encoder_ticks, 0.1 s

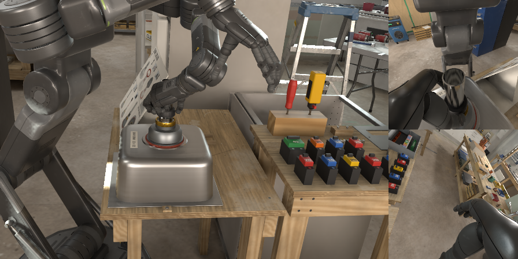R joints 84 48 -67 97 -118 84 -135, 554 -241 403, 0 0 -100, 100 0 0, 96, tips 15 -12 123, 21 106 124, 4 106 125, -13 107 122, -28 104 102. L joints 84 -10 -108 59 -52 104 94, 317 -33 223, -14 51 -85, 97 26 0, 49, tips 15 -14 125, 24 -78 126, 6 -79 126, -9 -41 57, -22 -41 52. Torso joints 375. Base. Camera 675 -995 623, -25 88 -41, 95 30 7
3008,2592,1288,3156,700,3000,515,96,15,-12,123,21,106,124,4,106,125,-13,107,122,-28,104,102,2999,1936,818,2724,1459,3230,3122,49,15,-14,125,24,-78,126,6,-79,126,-9,-41,57,-22,-41,52,375,0,0,2048

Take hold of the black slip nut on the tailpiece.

3007,2593,1288,3156,701,3000,515,96,15,-12,123,21,106,124,4,106,125,-13,107,122,-28,104,102,2999,1936,817,2725,1460,3229,3124,58,15,-9,125,24,-84,126,6,-84,126,-9,-41,58,-22,-41,52,375,0,0,2048
